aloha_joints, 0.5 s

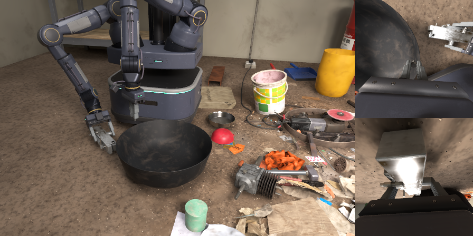R joints 38 93 -2 95 -55 -33 -39, 381 -162 33, 42 50 -76, -77 64 0, 81. L joints -46 82 -35 98 52 24 128, 416 20 192, 0 0 -100, -60 -80 0, 16. Torso joints 25. Camera 1341 425 695, -86 -20 -46, -23 97 1
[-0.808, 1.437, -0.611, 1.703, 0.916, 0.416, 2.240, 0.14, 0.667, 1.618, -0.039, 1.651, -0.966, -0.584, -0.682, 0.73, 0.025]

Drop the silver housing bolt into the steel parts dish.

[-0.443, 1.252, -0.509, 1.904, 0.875, 0.182, 1.915, 0.00, 0.668, 1.619, -0.039, 1.646, -0.971, -0.575, -0.674, 0.65, 0.025]
